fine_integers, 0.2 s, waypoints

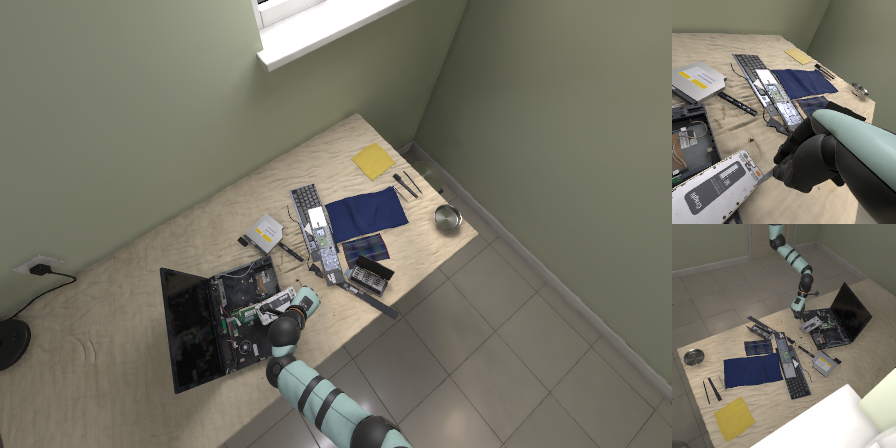R 398 6 863, 14 19 -97, 32 -94 -14, 0, tips 15 39 124, 21 53 126, 5 53 125, -12 43 55, -28 40 51. Base. Camera 246 -34 1778, 30 -22 -93, -59 -81 0
39842,608,86328,-29227,-4670,-2503,0,1519,3860,12393,2097,5348,12552,500,5305,12499,-1182,4319,5519,-2777,4024,5057,0,0,0

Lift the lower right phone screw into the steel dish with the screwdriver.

39788,657,86232,-29224,-4677,-2481,0,1819,5660,11693,1998,4157,12062,500,4705,12199,-1180,4322,5511,-2755,4031,5051,-15,-7,0
